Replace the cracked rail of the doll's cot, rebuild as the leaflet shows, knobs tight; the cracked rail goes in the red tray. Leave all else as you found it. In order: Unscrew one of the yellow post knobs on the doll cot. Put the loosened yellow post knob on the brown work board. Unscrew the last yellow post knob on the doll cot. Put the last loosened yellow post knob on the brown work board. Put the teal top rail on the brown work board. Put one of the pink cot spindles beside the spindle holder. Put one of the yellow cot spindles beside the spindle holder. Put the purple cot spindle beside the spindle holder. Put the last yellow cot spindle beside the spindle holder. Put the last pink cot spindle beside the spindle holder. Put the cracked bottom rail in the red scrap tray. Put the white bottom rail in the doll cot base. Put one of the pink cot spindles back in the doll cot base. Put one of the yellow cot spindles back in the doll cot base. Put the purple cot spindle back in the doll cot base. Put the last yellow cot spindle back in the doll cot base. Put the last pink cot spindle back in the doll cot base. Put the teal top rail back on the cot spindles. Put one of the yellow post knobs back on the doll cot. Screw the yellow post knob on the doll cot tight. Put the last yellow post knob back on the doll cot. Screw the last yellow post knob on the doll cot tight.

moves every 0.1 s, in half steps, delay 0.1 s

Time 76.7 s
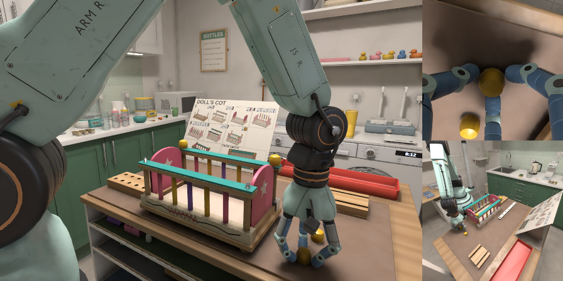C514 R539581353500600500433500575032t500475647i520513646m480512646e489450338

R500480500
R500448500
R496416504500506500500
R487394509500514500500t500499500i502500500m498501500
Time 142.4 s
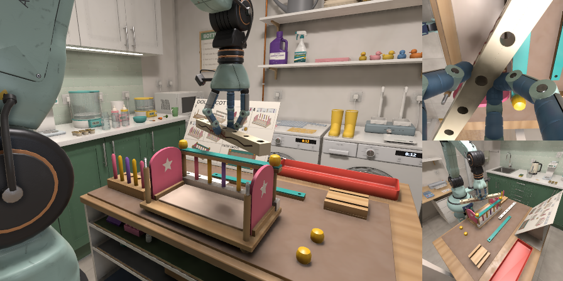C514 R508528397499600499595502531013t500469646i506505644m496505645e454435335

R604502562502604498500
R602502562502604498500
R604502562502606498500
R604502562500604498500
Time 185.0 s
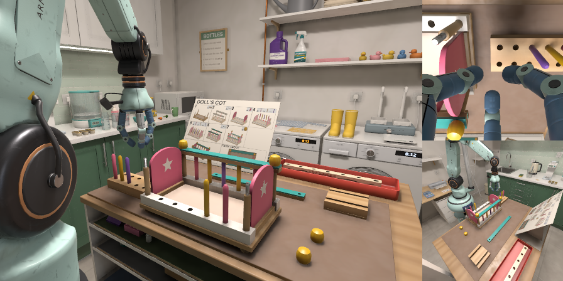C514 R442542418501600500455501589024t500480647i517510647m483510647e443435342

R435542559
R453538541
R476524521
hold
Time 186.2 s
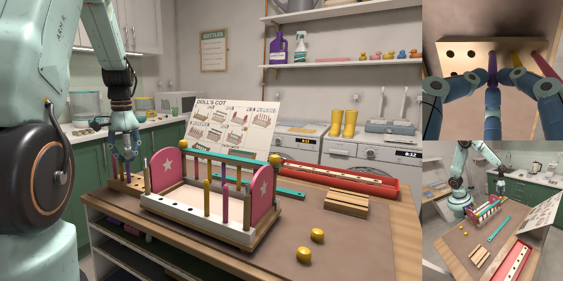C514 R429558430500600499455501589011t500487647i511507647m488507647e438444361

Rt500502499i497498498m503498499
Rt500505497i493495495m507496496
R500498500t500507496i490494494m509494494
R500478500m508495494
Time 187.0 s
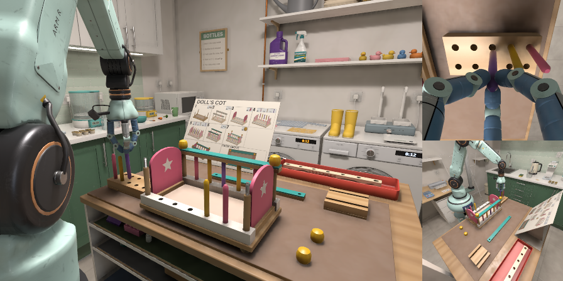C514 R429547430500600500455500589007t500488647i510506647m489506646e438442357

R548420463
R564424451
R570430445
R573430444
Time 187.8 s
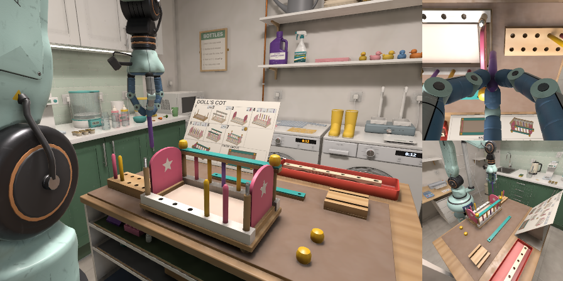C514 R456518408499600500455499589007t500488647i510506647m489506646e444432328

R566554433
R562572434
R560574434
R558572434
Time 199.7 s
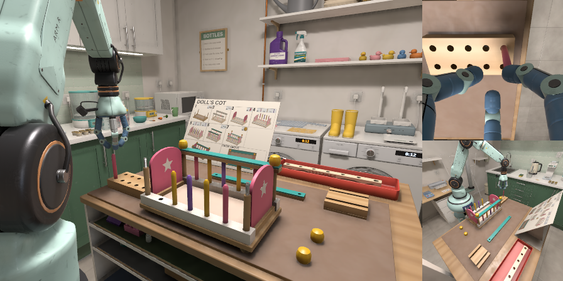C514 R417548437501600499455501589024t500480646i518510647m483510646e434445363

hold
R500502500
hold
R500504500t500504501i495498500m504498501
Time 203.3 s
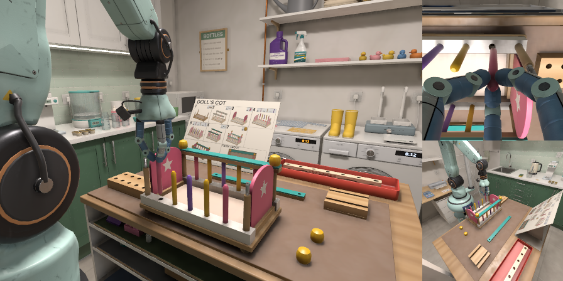C514 R462545393500600500455500589007t500489647i510506647m490506647e444432326

hold
R502510500498500498500
R502520500496500498500
R500528500
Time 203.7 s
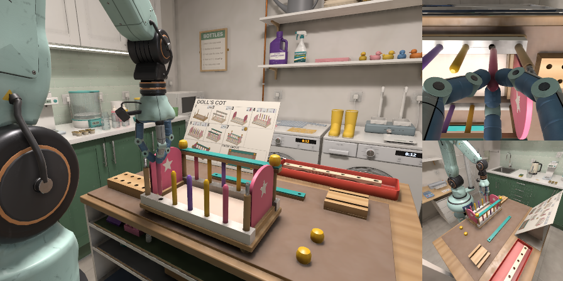C514 R462545393500600499455501590007t500489647i510506647m490506647e444432326

R500530500
R500530498
R500528498
R500518500
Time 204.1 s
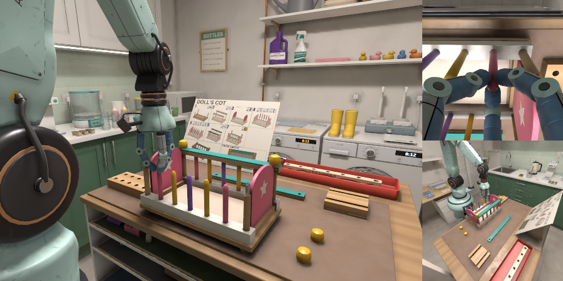C514 R462552393501600498455502589007t500489647i510506647m490506647e445433331

hold
hold
R500500500
hold
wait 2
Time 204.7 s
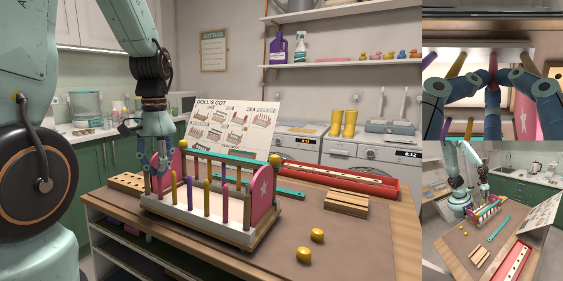C514 R462554393501600498455502589008t500488646i511506647m490506647e446433332

Rt500505497i492496495m507497496
Rt500502499i496498499m503499499
Rt500499500i501500500m499500500
Rt500497500i502501500m498501500
Rt500495500i504502500m496502500
Ri504502500m496502500
Ri503502500m497502500
hold
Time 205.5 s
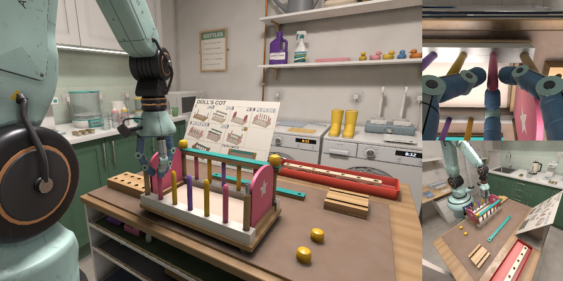C514 R462554393501600498455502589017t500483647i515508647m486508647e446433332

R500498500
R500474500
R502444502
R525436515500510500500i499500500
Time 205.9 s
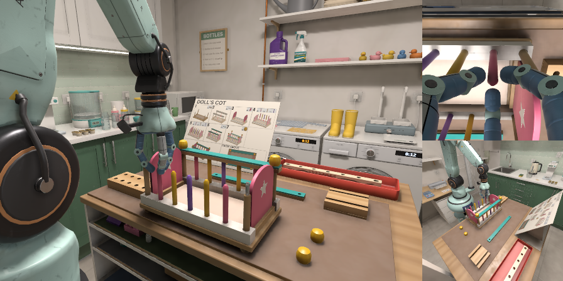C514 R462550393501600498455502589019t500483647i516509647m485509647e445433331

R555444534500522500500t500497500i502502500m497502500
R579468553498530500500t500485500i513507500m487507500
R594492563500534500500t500481500i516509500m483509500
R599506565500538500500
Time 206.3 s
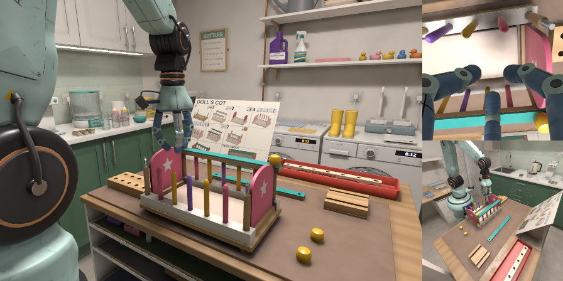C514 R475540401500600498471502596035t500474647i522512647m478513647e447433331

R601506566500538500500
R599506565500538498500
R599508565502538498500
R598516563502538498500
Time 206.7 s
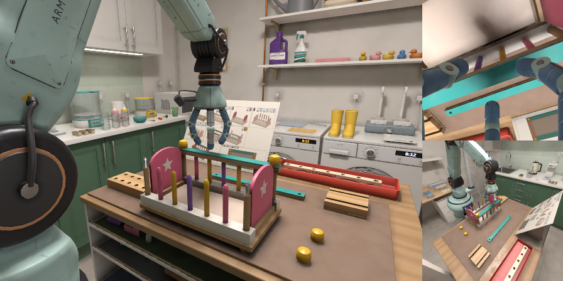C514 R496540416499600498499502600057t500463647i531518647m468518647e457439347

R596526563502540498500
R586550558502540498500
R575574551502538498500
R566588543502538498500
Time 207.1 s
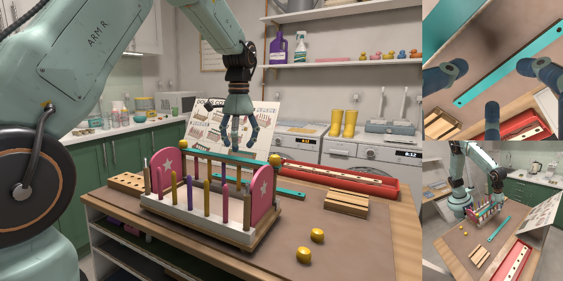C514 R516548428498600498528502596058t500463647i532518647m468518647e470451362

R562590541502538498500
R552580536502532498500
R539560526502524498500
R523536515502514498500
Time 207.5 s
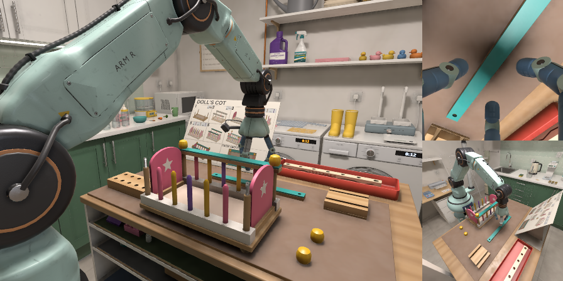C514 R528565437498600499551502586058t500463647i532518647m468518647e481467373

hold
hold
R500500500500500498500
hold
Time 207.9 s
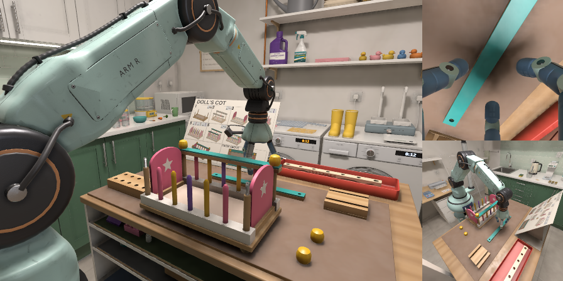C514 R530568438499600500555501584058t500463647i532518647m468518647e483471375

R500502500
R498520500
R498542502
R498550502
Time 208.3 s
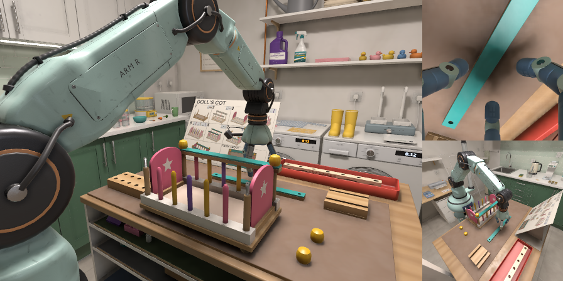C514 R530571438499600499555501583058t500463647i532518647m468518647e483471375

R500542502500498500500
R500534500
R500530500
R500520498
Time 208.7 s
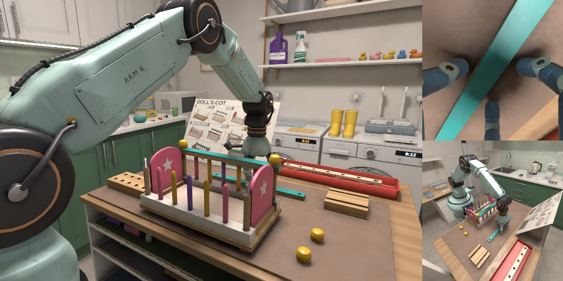C514 R530580438499600499554501584058t500463647i532518647m468518647e485475378

R500508500
hold
Rt500503500i496498500m504498500
Rt500512500i489494500m511494500
Rt500512500i489494500m511494500
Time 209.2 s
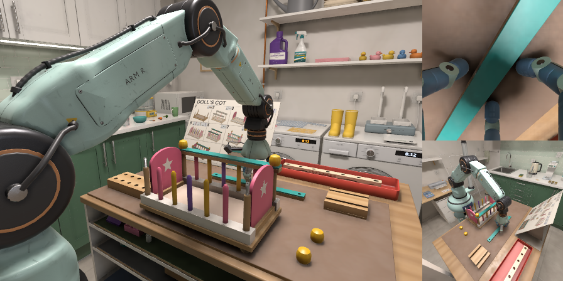C514 R530582438499600499554501584056t500464647i531518647m468518647e485477378

Rt500512500i489494499m511494499
Rt500501499i497498498m502499498
Rt500503497i495496496m505497496
Rt500508496i492493495m508493495
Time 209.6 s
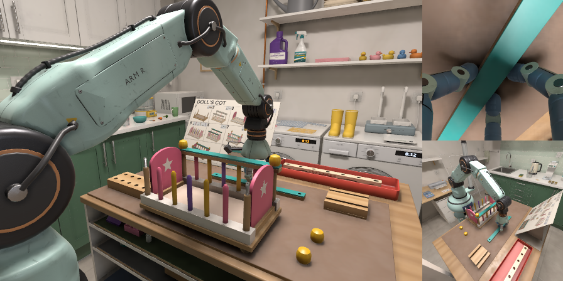C514 R530582438499600499554501584034t500474647i521513647m479513647e485477378

Rt500510496m508493496
Rt500511496i493494497
Ri492494497m508494497
hold
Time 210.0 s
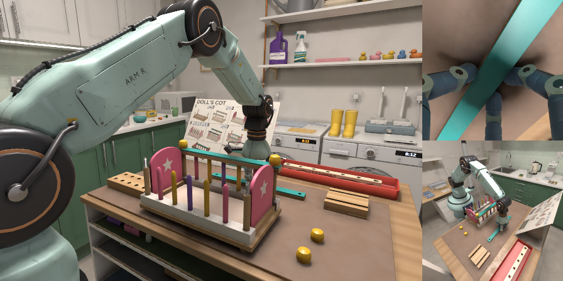C514 R530582438499600499554501584028t500474646i516511644m484511644e485477378

Ri494494497
hold
Ri497494497m503494498
hold
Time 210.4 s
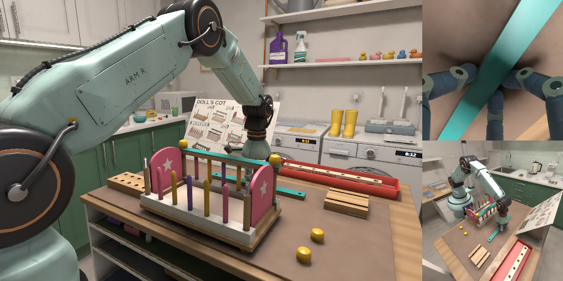C514 R530582438499600499554501584024t500474646i513511643m487511643e485477378

R500498498
R496474496
R493442493t500511496i498493498m502493498
R482416478
R468404460
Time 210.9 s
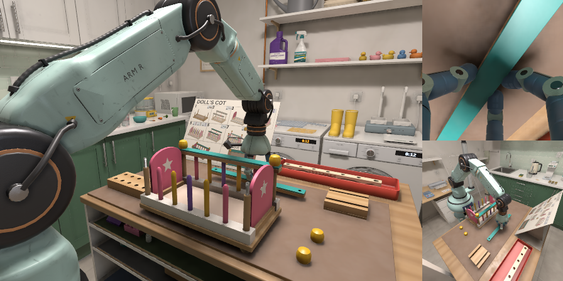C514 R529576437500600500554501584024t500474646i513511643m487511643e484473376

R459398451i496494497m504494497
R455398449
R458398447498502500500
R458398447
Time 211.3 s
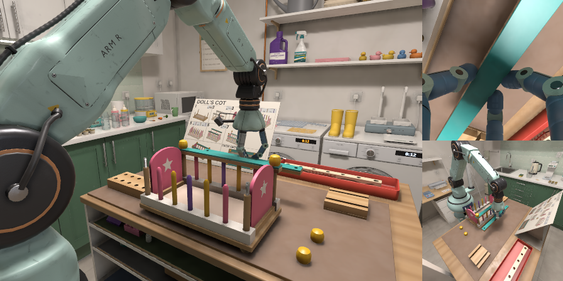C514 R521555428500600500554500584024t500474646i513511643m487511643e475456365

R454406443
R448416438
R440448427
R429484414
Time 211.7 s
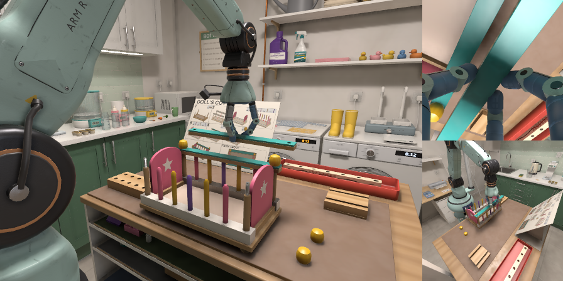C514 R511535415501600500555500584024t500474646i512511643m487511643e464442350

R424506407
R422508407
R424510407
R425514409
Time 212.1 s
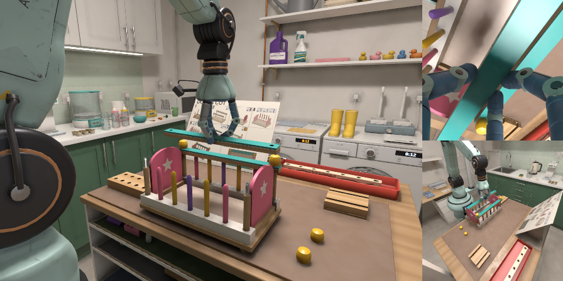C514 R495534396501600500555500583024t500474646i512511643m487511643e451434333

R443528431498502502500
R466540460
R488532485
R496512496
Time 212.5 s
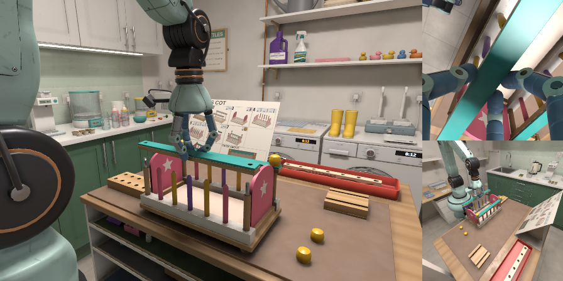C514 R483540382500600499556500583024t500474646i512511643m487511643e443431321

hold
hold
hold
R502504502
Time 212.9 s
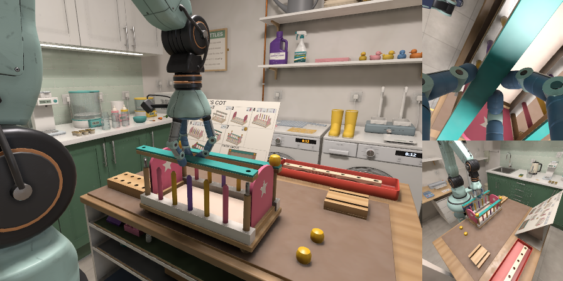C514 R483541381500600499556501583024t500474646i512511643m487511643e443431322

R502508502
R500510502
R500510502
R500512502
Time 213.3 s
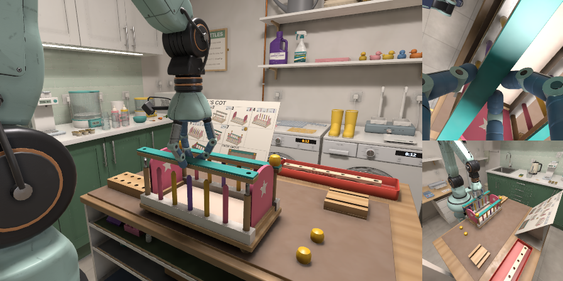C514 R483543381500600499556501583024t500474646i512511643m487511643e444431323

R500512502
R500510500
R500510498
R500512500
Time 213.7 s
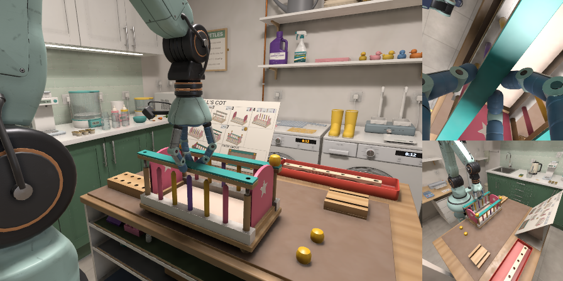C514 R483545382500600499556501583024t500474646i512511643m487511643e445431324

R500512500
R500510500
R500510500
R500510500
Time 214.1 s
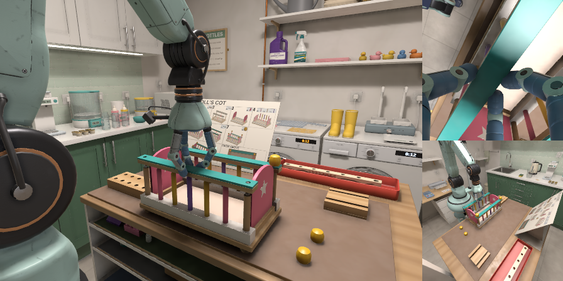C514 R483548382500600499556501583024t500474646i512511643m488511643e446432326

R500510500
R500510500
R500510500
hold
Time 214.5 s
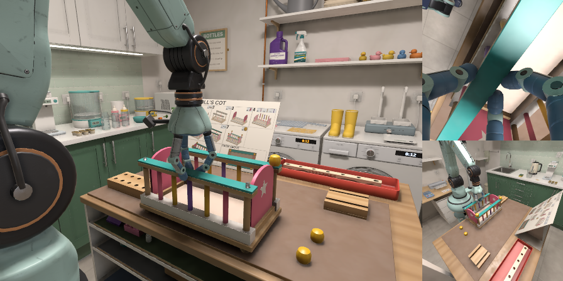C514 R483550382500600499556501583024t500474646i512511643m488511643e447432327

hold
Rt500509497i497495498m502496498
Rt500503499i499498499m501498499
Rt500499500i501500500m499500500
Rt500497500i503501500m497501500
Rt500495500i504502501m496502501
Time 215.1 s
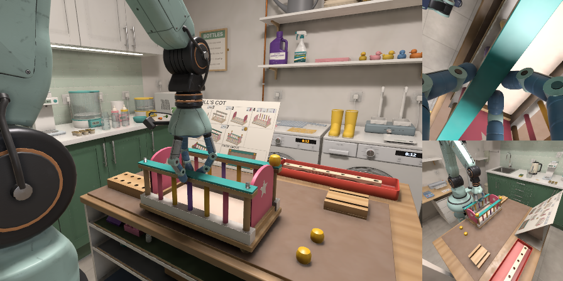C514 R483551382500600499556501583026t500472646i513512643m487512643e447432327

Rt500495500i511504502m489504502
Rt500497500i511504503m489504503
Rt500500501i509503502m491502502
R500496500i505501502m495501502
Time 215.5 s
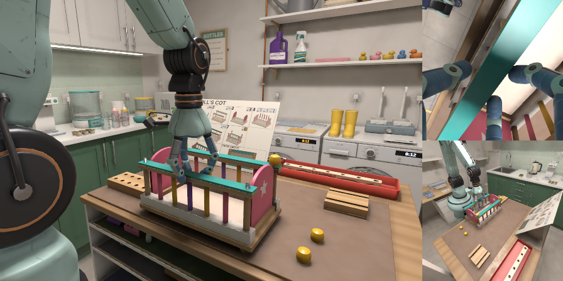C514 R483551382500600499556501583043t500467646i523515645m477515645e447432327

R502472498t500501500i503500501m497500501
R511444495500496500500t500501500
R545444477500478500500t500505499i496497499m504497499
R581462459500456500500t500502500i499499500m501499500
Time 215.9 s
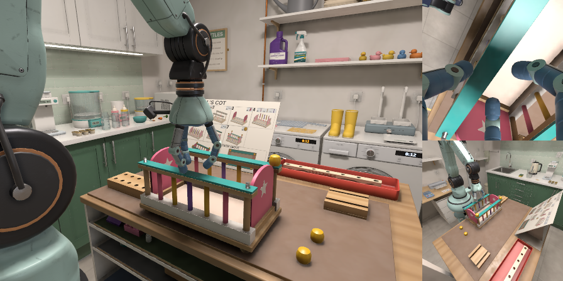C514 R485543381500600499553501585046t500469647i527516646m473515646e445431324

R602476451500446500500
R606482447500444500500t500499500m499501501
R609488444498444498500
R609494444498444498500
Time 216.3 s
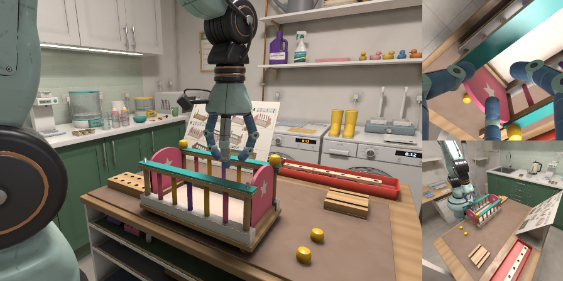C514 R506538370499600501516500599043t500470647i525515646m474515647e447432324

R607506445498442498500
R602524449498442498500
R585556457498444498500
R568586465498444498500
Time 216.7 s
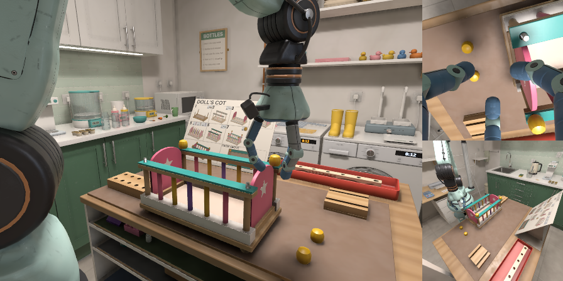C514 R528541359499600501474499597043t500470646i525515646m474515647e458434328

R551604473498444498500
R538610480500446498500
R521596488500460498500
R509574493500478498500
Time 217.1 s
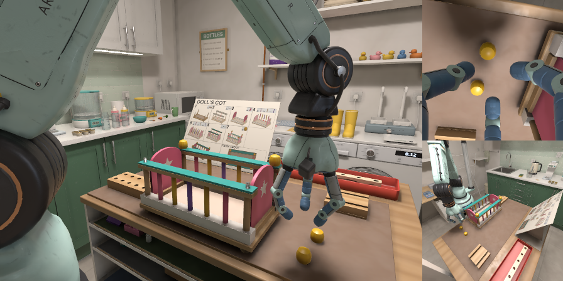C514 R538562354498600500439499579043t500470646i525515646m474515647e476441333

R502542498
R500516498
hold
R500500500
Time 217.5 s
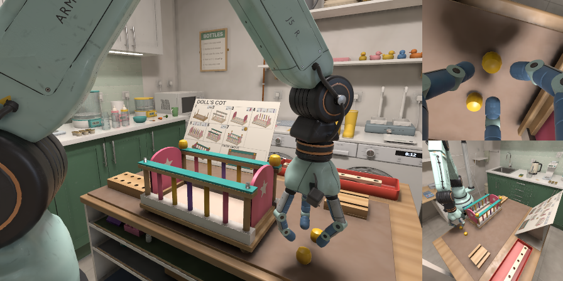C514 R539570353499600500434499575043t500470646i525515646m474515647e483445335

R500502502
R500518500
R500536500t500504500i497498500m505497500
R500540500t500505500
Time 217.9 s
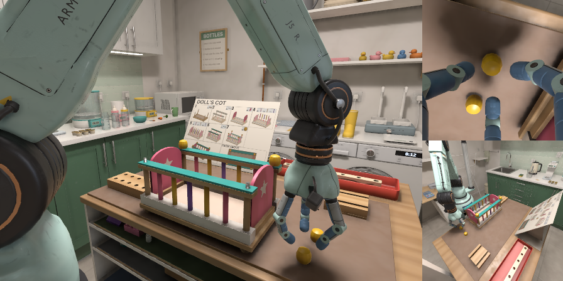C514 R539572353499600500434499575043t500470646i525515646m474515647e483445335

R500534500t500505500i496498500m505497499
R500528500t500505500i496498500m505497499
R500524500t500505500m505497500
R500516498t500505500i496498500
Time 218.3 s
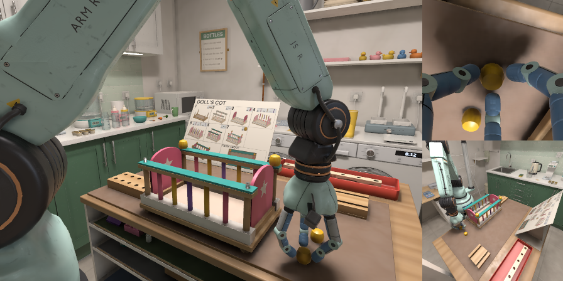C514 R539579354499600500434499575030t500477646i521512646m481511646e488449337

Rt500505500i496498500m504498500
R498500500t500505500m505497500
Rt500502499i497498499m504497498
R500496500498498500500t500507496i491494495m510494494
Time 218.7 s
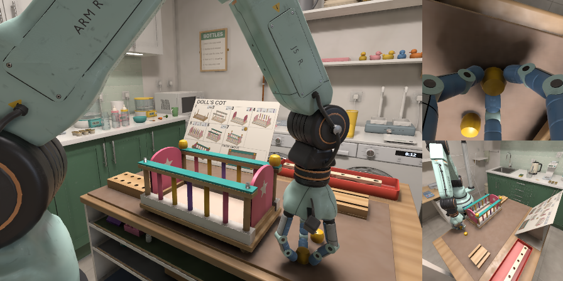C514 R539581353499600500434499575024t500481647i518511647m483510648e489450338

R498470502498490500500t500512494i485491492m515491491
R492438503500480500500t500513494i485491492m515491491
R477408506500458500500t500512494
R467392508500436500500
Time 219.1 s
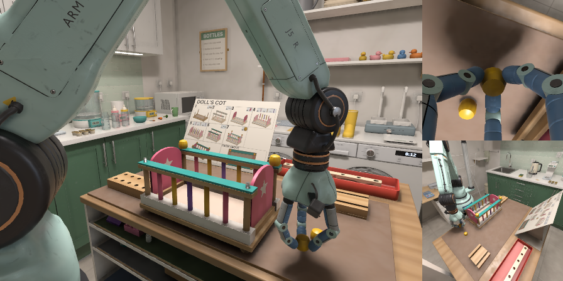C514 R537572354499600500426500567021t500482646i517510646m485509646e484446336

R459386510500424500500
R450388513500420502500m514490492
R434406517498420502500
R417424521500420502500
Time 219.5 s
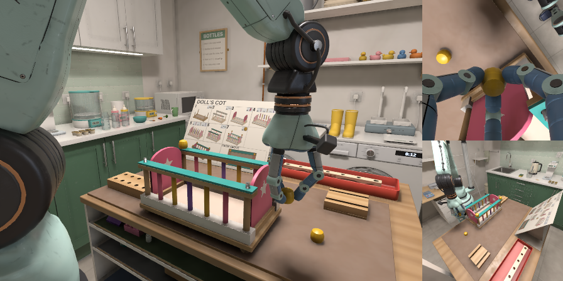C514 R527548356500600500402500517021t500482646i517510646m485509646e465436330

R421454520500436502500
R436478515500452502500
R465494508500474502500
hold
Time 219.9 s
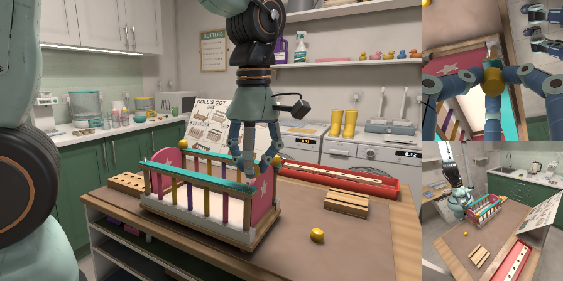C514 R512539360500600499403500475021t500482646i517510646m485509646e449432324

R498500502
hold
R500500500
R500504500
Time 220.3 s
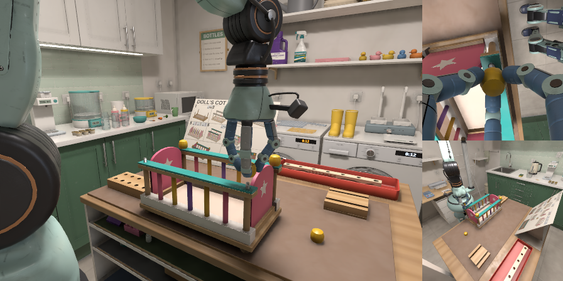C514 R512539360500600499404500473021t500482646i517510646m485509646e448432324

R500508502
R500512504
R500512504
R500510504
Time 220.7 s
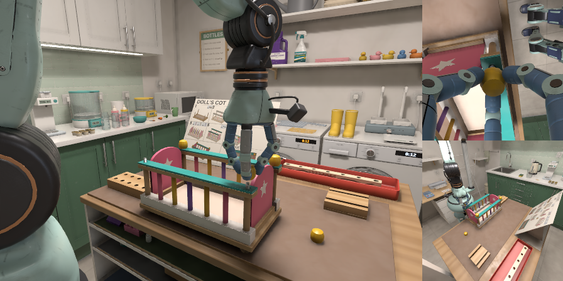C514 R512541360499600499404499474021t500482646i517510646m485509646e449432324

R500510502
R498510502
R498510502
R500510500
